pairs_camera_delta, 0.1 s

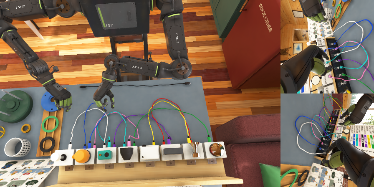R -383 76 874, -14 91 38, 98 19 -9, 12, tips 15 28 124, 15 66 125, 7 43 74, -10 40 66, -22 39 60. L -152 69 839, 34 84 42, 90 -42 13, 12, tips 15 -27 124, 16 -66 125, 6 -43 74, -10 -40 66, -21 -40 59. Base. Camera 988, -4 -37 -93

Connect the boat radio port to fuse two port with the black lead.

R: position x=+3 y=-12 z=+4 rotation rx=+0.1 ry=+2.8 rz=+6.4 thumb thumb_x=+0 thumb_y=+0 thumb_z=+0 index index_x=+0 index_y=+1 index_z=+0 middle middle_x=-1 middle_y=+0 middle_z=+0 ring ring_x=+0 ring_y=+0 ring_z=+0 little little_x=+0 little_y=+0 little_z=+0 | L: position x=+36 y=-22 z=+15 rotation rx=-0.8 ry=-2.3 rz=-6.1 grip=+1 thumb thumb_x=+0 thumb_y=+0 thumb_z=+0 index index_x=+0 index_y=+0 index_z=+0 middle middle_x=+0 middle_y=+0 middle_z=-1 ring ring_x=+0 ring_y=+0 ring_z=+0 little little_x=+0 little_y=+0 little_z=-1 | base forward=+0 left=+0 turn_left=+0.0
